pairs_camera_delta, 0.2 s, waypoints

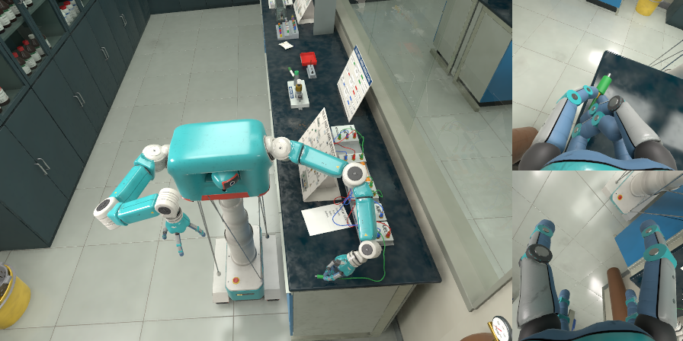R -269 243 1229, 8 66 74, 100 -8 -5, 126, tips 0 -73 123, 72 0 123, 0 72 123, -72 0 123. L 284 428 1336, -69 60 40, -70 -70 -15, 0, tips 0 -18 96, 8 0 124, 0 17 67, -7 0 124. Base. Camera 2226, -8 -66 -74

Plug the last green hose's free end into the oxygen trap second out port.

R: position x=+0 y=+0 z=+0 rotation rx=-0.1 ry=+0.0 rz=+0.0 thumb thumb_x=+0 thumb_y=+0 thumb_z=+0 | L: position x=-2 y=-14 z=-38 rotation rx=-14.1 ry=+8.6 rz=-0.1 thumb thumb_x=+0 thumb_y=-6 thumb_z=-10 index index_x=-10 index_y=+0 index_z=-5 middle middle_x=+0 middle_y=+1 middle_z=+11 ring ring_x=+11 ring_y=+0 ring_z=-6 | base forward=+0 left=+0 turn_left=+0.0
